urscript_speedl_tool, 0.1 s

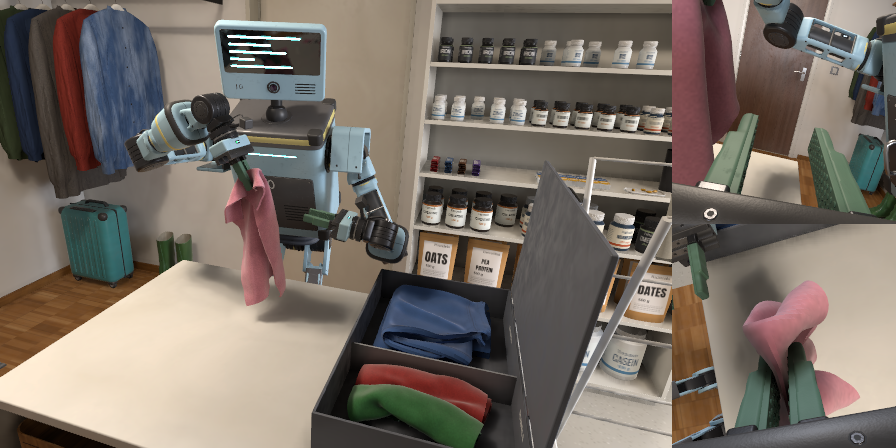R -205 298 1070, 47 87 -17, -32 -1 -95, 8. L -56 403 1150, -96 -15 24, 24 0 97, 40. Base. Camera 1467, 1 35 94, 100 -4 0

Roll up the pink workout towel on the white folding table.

speedl(in_tool([0.060, 0.005, 0.038, 0.06, -0.01, -0.09]), a=5) # right
rq_move(245) # right
speedl(in_tool([0.000, 0.000, 0.000, 0.00, 0.00, 0.00]), a=5) # left
rq_move(163) # left
set_base([-0.013, -0.013, -0.11])
